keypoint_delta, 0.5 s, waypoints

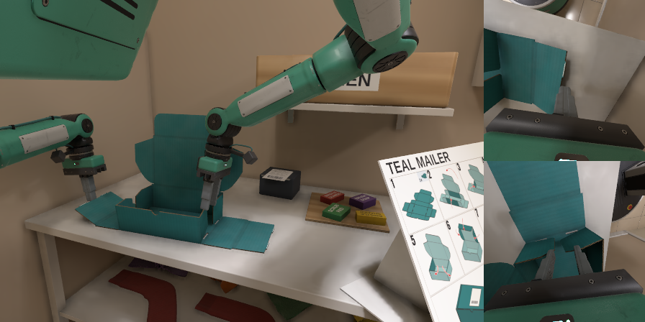R -80 298 689, -18 98 -9, -30 -14 -94, 37. L -443 331 800, 11 99 -3, -96 12 27, 0. Base. Camera 377, 0 26 97, 100 -2 0

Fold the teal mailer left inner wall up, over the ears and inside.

R502516499503501504501500496 L506493500566488481563477482 B500500500
